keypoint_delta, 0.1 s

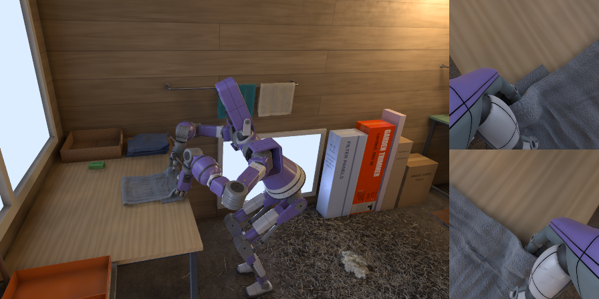R -269 791 1500, 0 68 -73, -38 68 63, 32, tips 15 23 124, 21 70 125, 4 70 125, -13 71 122. L -217 792 1314, -38 68 63, 0 -68 73, 32, tips 15 -23 124, 21 -70 126, 4 -71 126, -12 -70 121. Base. Camera 837, 1 40 92, 100 -2 0

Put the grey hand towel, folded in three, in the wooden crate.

R498500508498502502501496496t500500500i500500500m500500500r500501500 L503499493499504496499498502t500500499i500500499m500501500r500500500 B500500500
